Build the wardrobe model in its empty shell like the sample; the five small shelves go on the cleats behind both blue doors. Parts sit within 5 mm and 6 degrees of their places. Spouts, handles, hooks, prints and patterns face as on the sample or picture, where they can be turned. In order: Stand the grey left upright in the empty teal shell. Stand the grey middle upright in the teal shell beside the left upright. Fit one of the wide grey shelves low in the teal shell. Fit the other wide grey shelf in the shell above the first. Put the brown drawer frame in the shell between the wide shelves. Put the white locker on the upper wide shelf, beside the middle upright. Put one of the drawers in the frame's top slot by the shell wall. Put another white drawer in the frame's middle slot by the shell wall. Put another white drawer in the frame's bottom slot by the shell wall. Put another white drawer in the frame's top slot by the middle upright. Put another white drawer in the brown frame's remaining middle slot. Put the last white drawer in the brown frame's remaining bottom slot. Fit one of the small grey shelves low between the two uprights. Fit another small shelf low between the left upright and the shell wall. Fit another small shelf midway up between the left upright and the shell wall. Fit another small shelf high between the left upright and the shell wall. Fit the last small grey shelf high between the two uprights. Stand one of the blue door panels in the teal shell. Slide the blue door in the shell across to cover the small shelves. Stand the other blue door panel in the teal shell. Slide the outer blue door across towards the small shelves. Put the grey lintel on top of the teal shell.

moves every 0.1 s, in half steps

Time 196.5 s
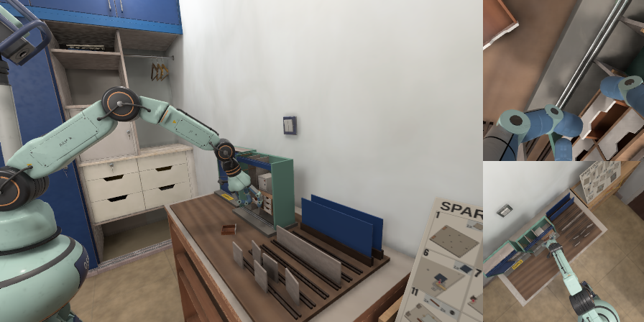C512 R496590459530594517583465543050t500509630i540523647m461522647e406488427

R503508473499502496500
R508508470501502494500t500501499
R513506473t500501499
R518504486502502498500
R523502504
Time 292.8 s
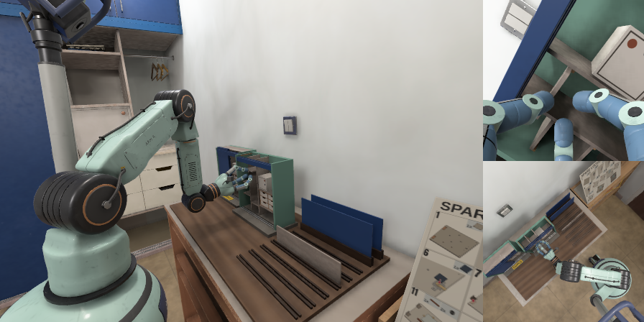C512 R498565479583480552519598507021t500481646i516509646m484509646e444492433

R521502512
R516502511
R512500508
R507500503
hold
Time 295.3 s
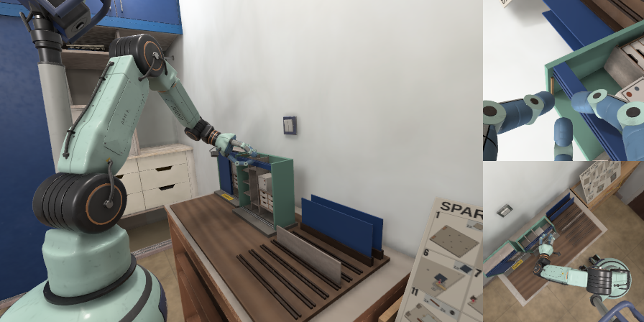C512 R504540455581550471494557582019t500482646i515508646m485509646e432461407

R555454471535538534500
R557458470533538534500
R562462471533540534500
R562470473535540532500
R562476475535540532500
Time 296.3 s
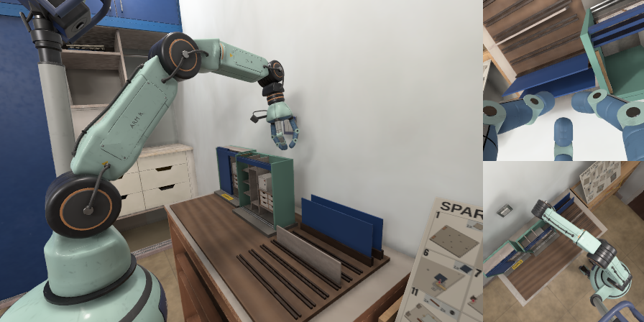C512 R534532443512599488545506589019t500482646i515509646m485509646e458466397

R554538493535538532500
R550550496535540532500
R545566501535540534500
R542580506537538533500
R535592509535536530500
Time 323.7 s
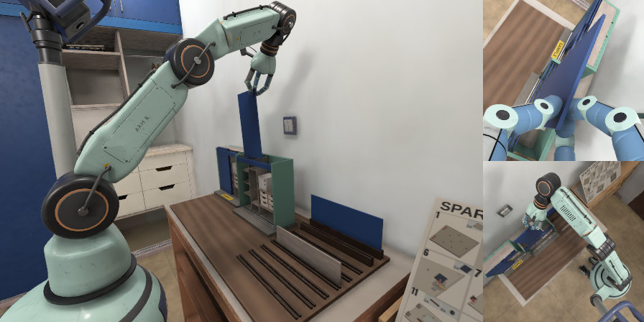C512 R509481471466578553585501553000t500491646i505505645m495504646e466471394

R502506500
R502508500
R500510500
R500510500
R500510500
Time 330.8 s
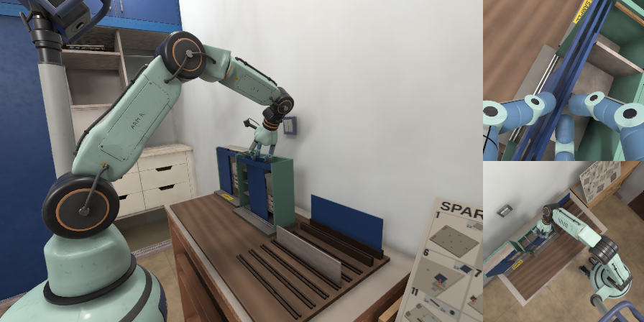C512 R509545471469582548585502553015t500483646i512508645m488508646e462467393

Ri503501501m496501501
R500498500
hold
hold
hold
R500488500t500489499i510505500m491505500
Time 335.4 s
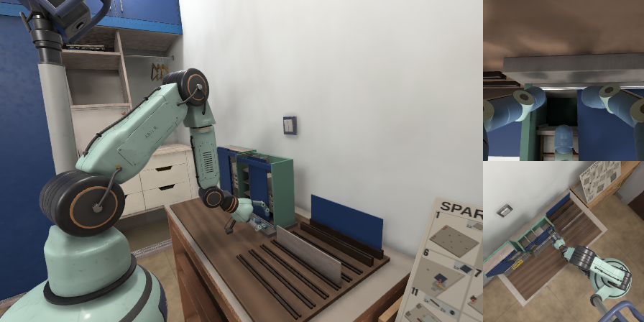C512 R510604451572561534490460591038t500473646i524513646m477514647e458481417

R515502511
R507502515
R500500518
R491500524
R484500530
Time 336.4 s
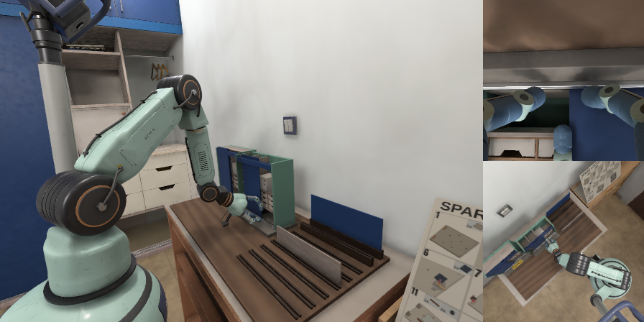C512 R504605466572561534490460591038t500473646i524513646m476513646e451483423

R483500526
R489500518
R495500513m500502500
R497500507
hold
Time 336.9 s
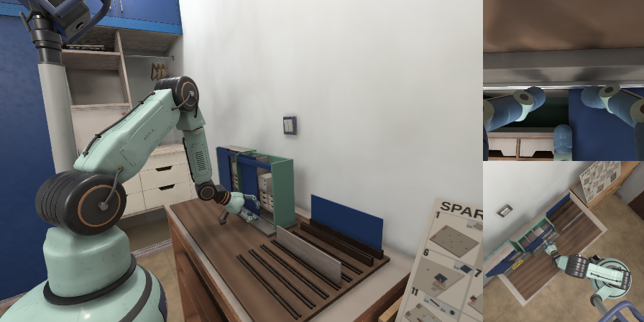C512 R502605470572561534490460591038t500473646i524513646m477513646e449484425

hold
hold
R500500500
Rm500499500
R497500496t500505500i491496500m508494500
R493500487
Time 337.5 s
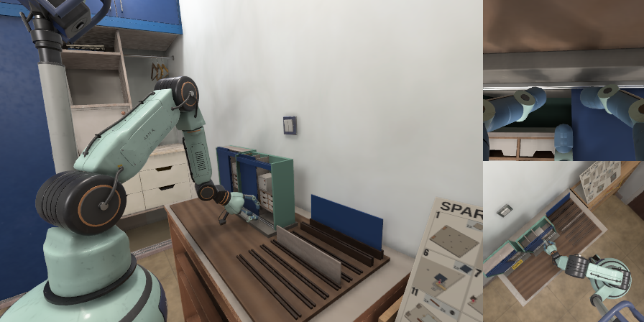C512 R502605469572561534490460591032t500475646i521512646m479512647e449484425

R483500475t500505500i496498500m504497500
R466498462t500505500i497498500m504498500
R452496453499504504500t500505500m502499500
R442490446502506512500t500503499i496497498m505498498
R442474444504510520500t500509496i486492494m514492493
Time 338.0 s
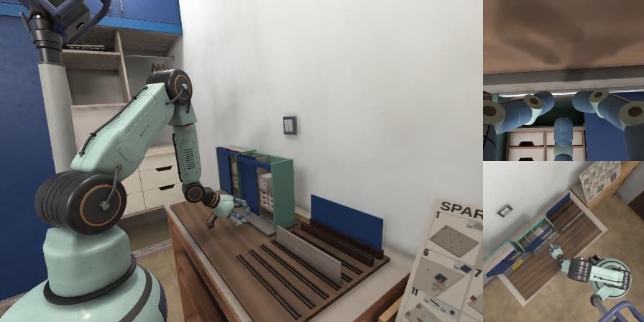C512 R490603457569565533495459591018t500482646i515508646m486508646e445479423

R450452443506516529500t500503499i496498498m505497498
R471432445507520535500t500508497i492495496m508495496
R494416450507520535500t500496503i507504504m492504504
R514410458506518531500
R524418469506514527500
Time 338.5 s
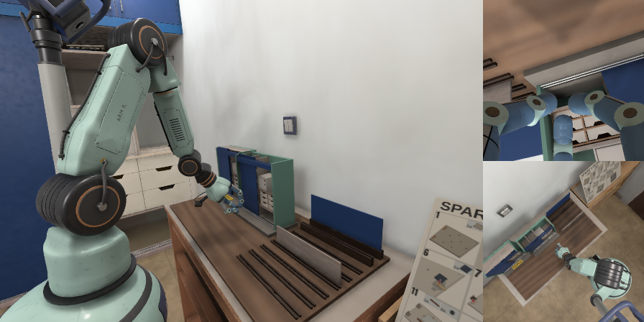C512 R486584444553580528523455587015t500484646i513508646m487507646e437457397

R528426478504512522500
R527438484504508518500
R527450491505506513500
R525460493504506509500
R523466493502506510500
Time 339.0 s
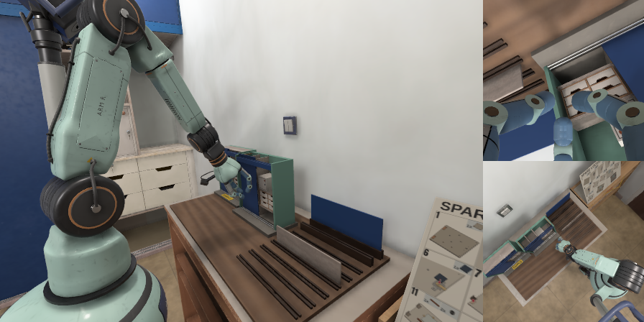C512 R492570440543586528535456583019t500482647i515509647m485508646e432449380

R521468494502504510500
R525464493502506510500
R531458492502506512500
R541448490503508514500
R551440490504510518500
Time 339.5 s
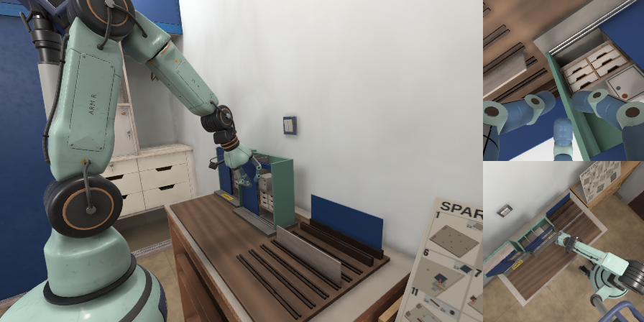C512 R501558438534590527545459579019t500482647i515509647m485508646e431448374

R562434494504510522500
R573434498505512524500
R586436499507514525500
R590446502507514525500
R597456507507514527500
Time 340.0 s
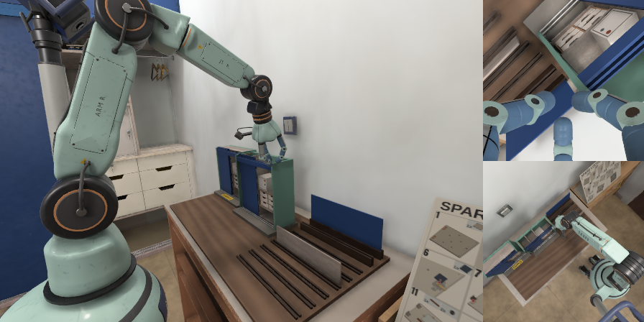C512 R522541438516594530563467570019t500482647i515509647m485508646e441451376

R603474514506514527500
R602496520506516527500
R599520527507516527500
R592540532507514525500
R580558535507514523500
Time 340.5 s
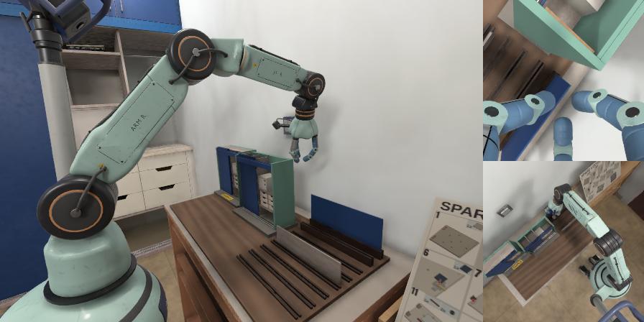C512 R547544445496594535578481560019t500482647i515509647m485508646e469469386

R571574537506514521500
R560582537506512517500
R550586535505510515500
R538586529504508511500
R527578521504504507500
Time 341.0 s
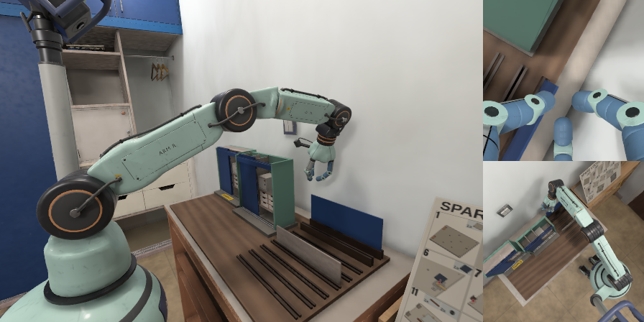C512 R561566453485591539585492552019t500482647i515509647m485508646e490500393

R515562511503502504500
R505538503
R500516500
hold
hold
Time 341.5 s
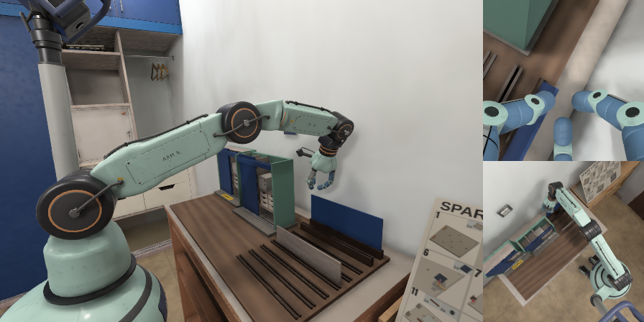C512 R562573454484590540586492551019t500482647i515509647m485508646e493507394

R500516502
R498532502500502500500
R498540502
R498538502
R500536502502500500500
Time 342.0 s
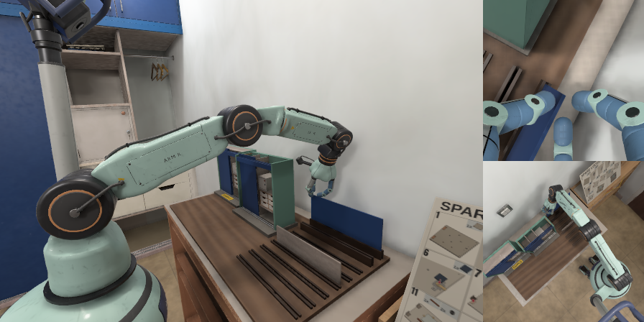C512 R561582455484590540586492551019t500482647i515509647m485508646e493509395

R500530500
R500526500
R500522500
R500512500
hold
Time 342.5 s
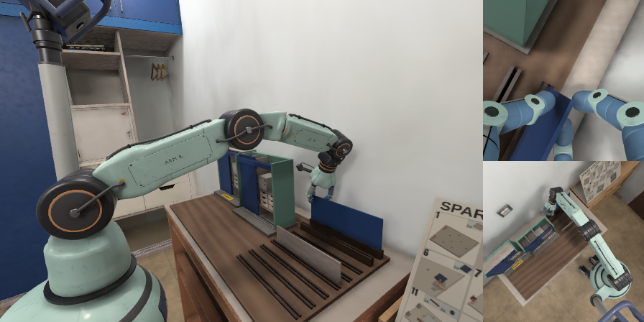C512 R561587455484590541586492551019t500482647i515509647m485508646e494511395

hold
hold
R500500500t500506500i495497500m504498500
R500500498
Rt500506500i495497500m504498500
R498500498498500498500t500506500i495497500m505498500
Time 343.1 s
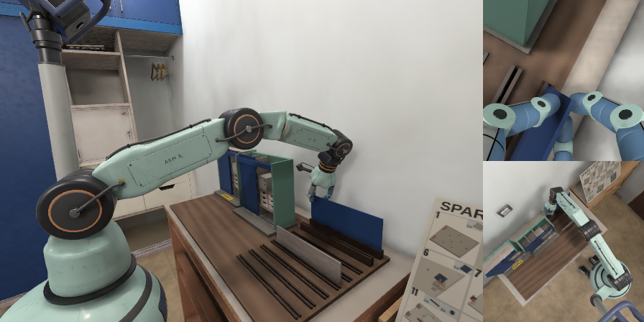C512 R561587455485590541586492550009t500488647i511506647m488507647e494511395

Rt500501499i495497499m504498500
R500500500500500500500i494496499m505497500
Rt500502499m501499500
Rt500509497i493495496m506496496
Rt500514494i488492491m511493492
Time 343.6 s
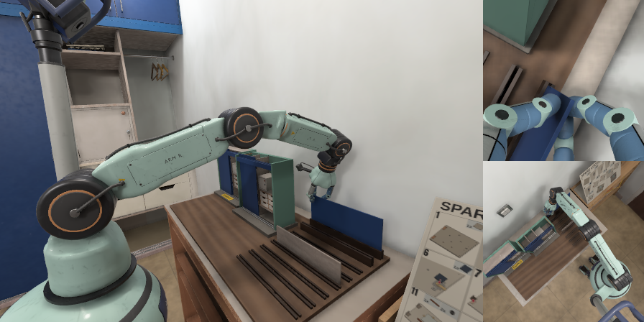C512 R561587454485590540586492550002t500489647i506505647m492505646e494510395

Rt500516492i485490488m515491489
R500498500i486489489
R501488496
R502474489498500500500i487490490
R503462483496500499500
R506452478493500497500
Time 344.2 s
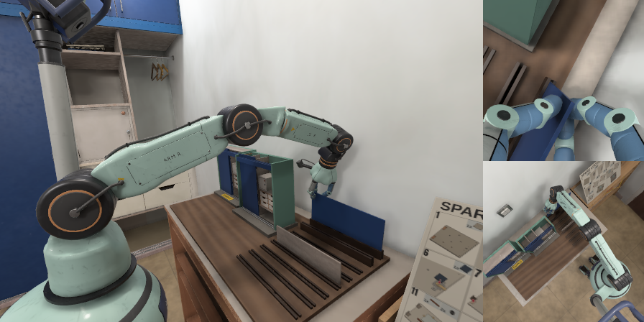C512 R562582452485591539586493551000t500490647i505505646m494505645e493508394

R509442476491500494500t500515492
R513436473486502491500i487490490
R515434473479502488500
R515432473477502486500
R515436473473502485500
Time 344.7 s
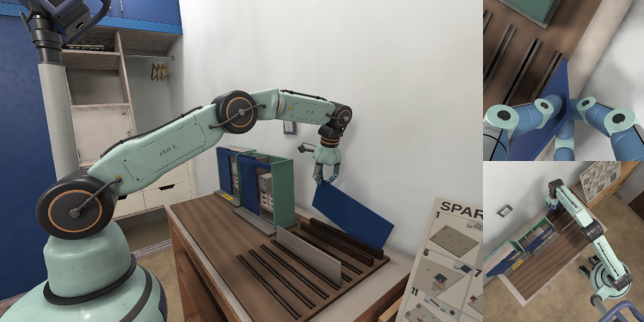C512 R565566445494597525586492551000t500490647i504505645m493505645e490500394

R515436473470502482500
R513444475467502480500
R512452477467504480500
R509462482470504482500
R507470486474502485500
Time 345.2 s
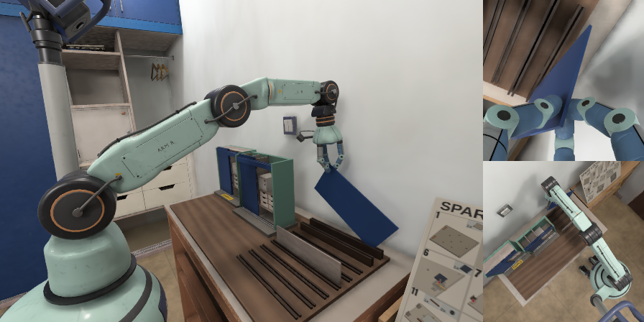C512 R569552437511599498586492550000t500490647i504505645m493505645e486496398

R504484491484500493500
hold
hold
hold
hold
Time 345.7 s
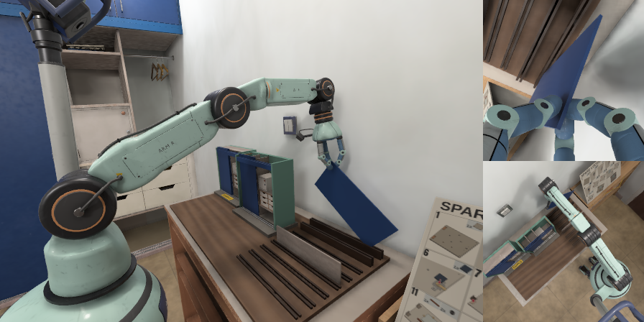C512 R570550436514599491586493551000t500490647i504505645m493505645e486498399

hold
R502498498502500502500t500521488i480486484m521487484
R503494495507500503500t500524485i476484479m524485480
R502488491511500504500t500524484m525485479
R500480492511500506500i476483478m525484479
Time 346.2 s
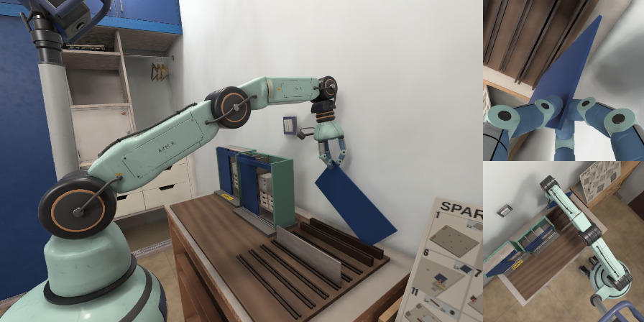C512 R570549435512599495586492551000t500491647i504505645m494505645e487497398

R496466493511500506500
R490458492511498506500
R482450491511498506500
R474450493514498509500
R464448491526498515500
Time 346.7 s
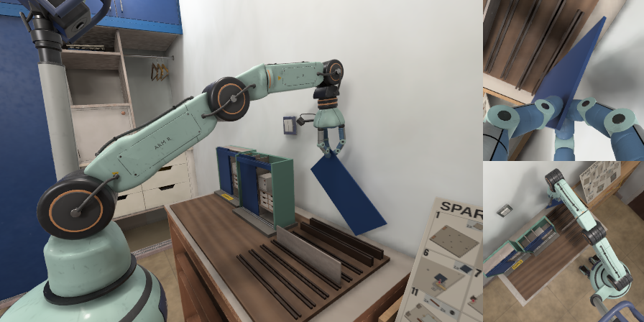C512 R567538433506600507586492551000t500491646i504505645m494505645e486492393

R451446489535498522500
R440446487537496523500
R432448487539496523500
R424444485537496521500
R418442480533496520500
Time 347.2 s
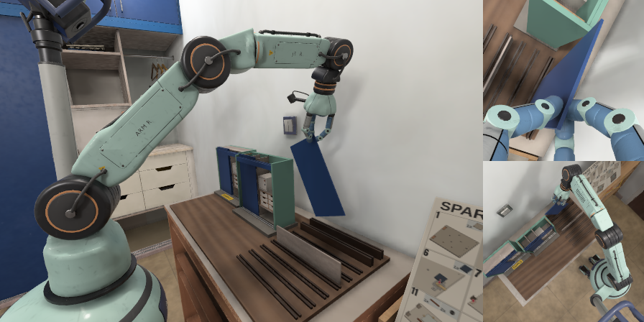C512 R550523431487591539586491550000t500491646i504505645m494505645e476473380

R415448474526496517500
R416454468522498516500
R416460458513498512500
R417464451507498507500
R418460457503500505500
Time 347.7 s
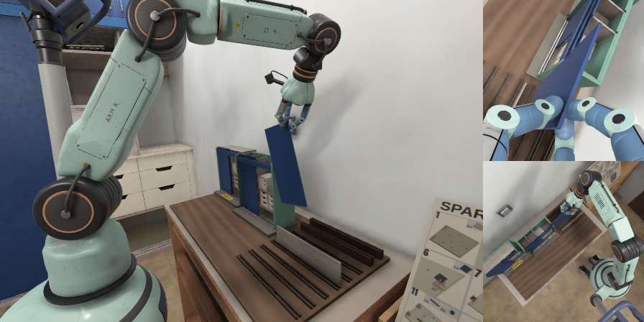C512 R527511422477581554586491550000t500491646i504505645m494505645e457457370

R416450466501500506500
R416438480
R421432491499498504500
R427428502
R431426512501498506500
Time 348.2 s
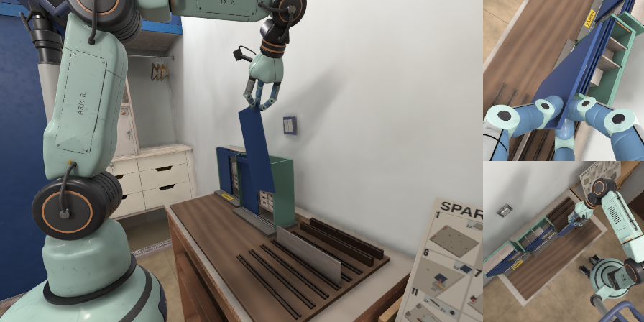C512 R505494418474580554586494550000t500491646i504505645m494505645e437448365

R435422523
R439422531501500504500
R445422542503500504500
R451428551503500505500
R462440565503498505500
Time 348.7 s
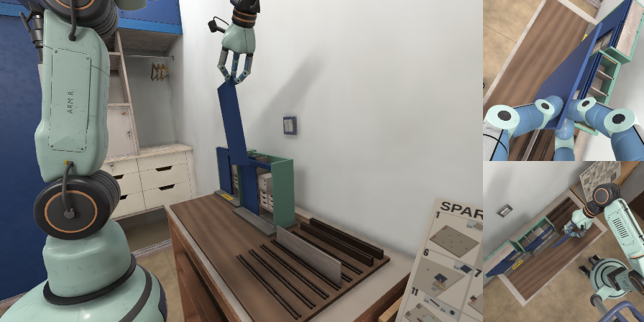C512 R489474427471578555586496550000t500491646i504505645m494505645e428446365

R477456578503498505500
R502486583503500505500
R523516583503500505500
R540546569503500505500
R550560555
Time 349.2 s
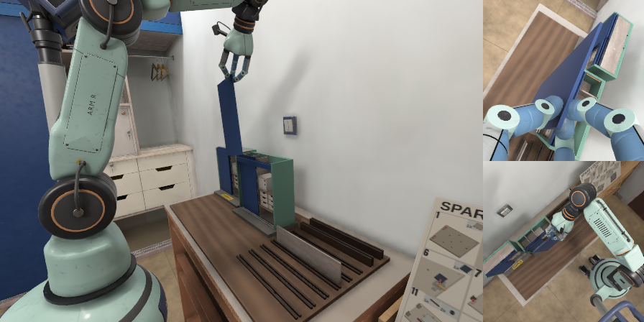C512 R491473448467576556586500551000t500491646i504505645m494505645e439450373

R547554542503500504500
R540538529
R533518520
R523500514
R516494509
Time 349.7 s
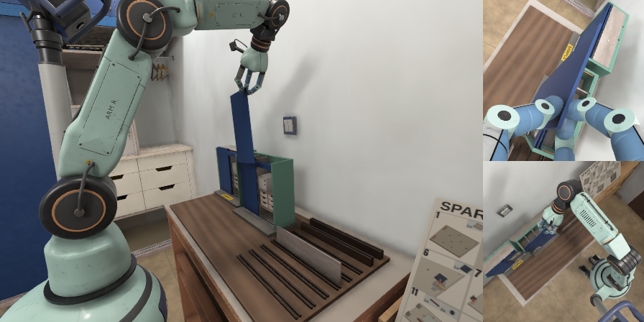C512 R501481456466575556586501551000t500491646i504505645m494505645e449455379

R512496508
R509498506
R507498503
R504498501
hold
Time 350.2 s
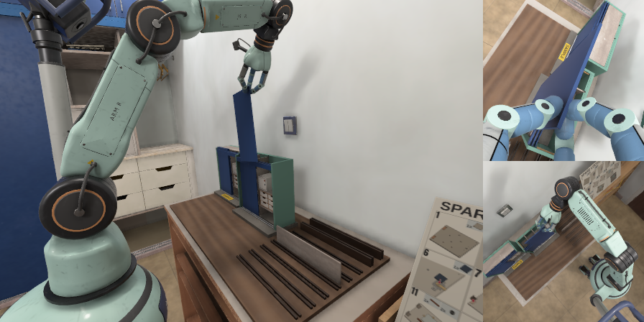C512 R503480457466575556586500551000t500491646i504505645m494505645e452457381

hold
hold
hold
hold
hold
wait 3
